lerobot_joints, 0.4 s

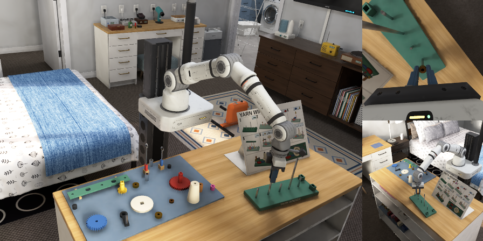R joints -3 57 64 0 59 -47, 751 38 972, 0 0 -100, 76 -65 0, 19. Torso joints 594. Base. Camera 1436 -959 1811, -71 52 -47, 56 83 8
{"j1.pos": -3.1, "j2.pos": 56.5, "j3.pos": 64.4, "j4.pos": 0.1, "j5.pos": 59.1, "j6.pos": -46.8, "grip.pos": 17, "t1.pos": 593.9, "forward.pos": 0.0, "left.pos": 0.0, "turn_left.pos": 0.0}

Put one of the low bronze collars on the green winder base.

{"j1.pos": -3.1, "j2.pos": 59.5, "j3.pos": 64.6, "j4.pos": 0.2, "j5.pos": 55.9, "j6.pos": -46.9, "grip.pos": 0, "t1.pos": 593.9, "forward.pos": -0.1, "left.pos": 0.0, "turn_left.pos": 0.0}
